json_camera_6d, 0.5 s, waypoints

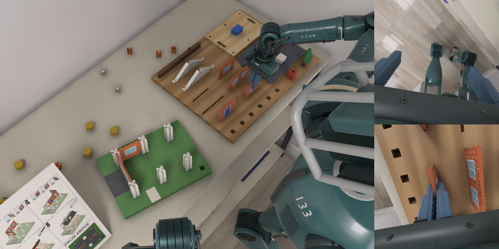R 226 -138 1332, -12 63 76, -72 -59 37, 3. L -20 299 820, 0 54 84, 18 -83 53, 110. Base. Camera 1114, 0 -54 -84
{"right": {"position": [0.226, -0.138, 1.332], "rotation": [-0.686, 0.503, -0.526, -0.717, -0.588, 0.373], "gripper": 0.003}, "left": {"position": [-0.020, 0.299, 0.820], "rotation": [-0.983, -0.154, 0.097, 0.182, -0.829, 0.528], "gripper": 0.110}, "base": [0.000, 0.000, 0.000]}

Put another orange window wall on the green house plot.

{"right": {"position": [0.217, -0.168, 1.277], "rotation": [-0.692, 0.499, -0.522, -0.711, -0.594, 0.377], "gripper": 0.000}, "left": {"position": [-0.020, 0.299, 0.820], "rotation": [-0.983, -0.154, 0.097, 0.182, -0.830, 0.528], "gripper": 0.110}, "base": [0.000, 0.000, 0.000]}
